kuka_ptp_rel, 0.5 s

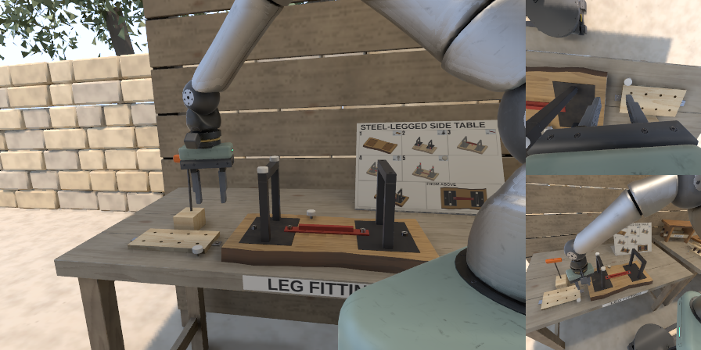R joints -8 44 11 89 -13 47 -125, 605 152 147, 3 -2 -100, 50 87 0, 45. Torso joints 583. Camera -85 379 355, 86 -45 -22, -47 -88 -4

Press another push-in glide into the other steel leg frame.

PTP_REL {A1 -2.35, A2 12.77, A3 -0.05, A4 -10.58, A5 0.04, A6 -0.84, A7 -3.00}
